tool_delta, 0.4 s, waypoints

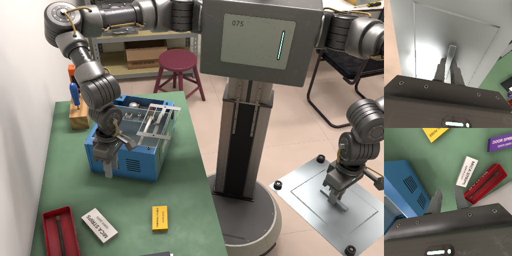R -234 859 757, -3 99 -10, -26 -11 -96, 30. L 423 825 631, 0 100 0, -82 0 -57, 14. Base. Camera 1040, 1 67 74, 100 -2 0

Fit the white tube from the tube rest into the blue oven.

R549415463512503449500 L500500499500500500486 B500500499
